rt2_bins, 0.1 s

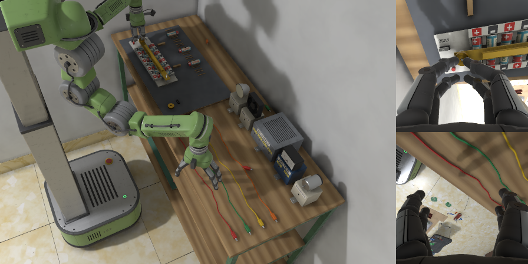R 331 -540 91, 0 -11 -99, 63 -77 9, 126, tips 18 -74 147, 18 74 147, -18 74 147, -18 -74 147. L 440 294 75, 0 1 -100, -16 -99 -1, 6, tips 19 9 146, 18 -13 149, -18 -11 147, -18 11 146. Base. Camera -49 -1109 1206, 33 52 -78, 88 -47 6

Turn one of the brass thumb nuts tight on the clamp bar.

0 128 128 128 128 128 128 0 128 128 128 128 128 128 128 128 128 128 128 128 129 125 128 128 128 173 226 128 129 129 128 128 128 128 128 128 128 128 128 128 128 128
